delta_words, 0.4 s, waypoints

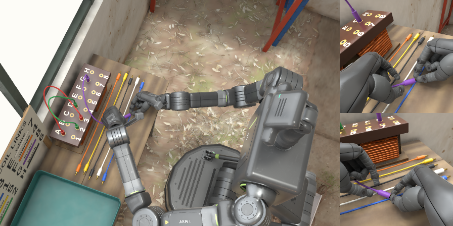R 6 1490 542, -54 74 -40, -60 0 80, 0, tips 15 42 123, 17 54 126, 6 44 68, -10 41 61, -21 40 55. L -37 1470 509, 29 93 22, 60 0 -80, 5, tips 15 -32 124, 16 -62 126, 6 -43 74, -10 -40 66, -22 -39 59. Base. Camera 1509, 10 94 34, 99 -10 0

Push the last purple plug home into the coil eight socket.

R right 1 down 8 tipaway 0 open 1t501507499i501494498m500500499r501499501l500500500 L right 4 down 18 away 4 tipaway 0t500500500i500501499m500500499r500499499l500500500 B500500500
